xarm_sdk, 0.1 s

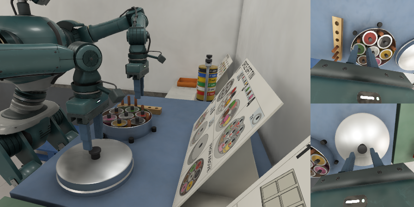R 408 -244 91, -1 0 -100, 1 -100 0, 45. L 430 53 119, 1 0 -100, 0 -100 0, 25. Base. Camera 676 -642 365, -24 90 -36, 97 26 0
right.set_servo_cartesian([407.6, -243.6, 90.8, 180.0, 0.5, 0.5])
right.set_gripper_position(350)
left.set_servo_cartesian([429.8, 53.4, 118.6, 179.7, -0.7, -0.3])
left.set_gripper_position(197)
base.move(0.0, 0.0, 0.0)

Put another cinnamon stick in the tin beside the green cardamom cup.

right.set_servo_cartesian([407.3, -243.6, 90.8, 180.0, 0.6, 0.5])
left.set_servo_cartesian([407.0, 104.7, 117.9, 180.1, -0.4, -0.2])
base.move(0.1, 0.0, 0.0)
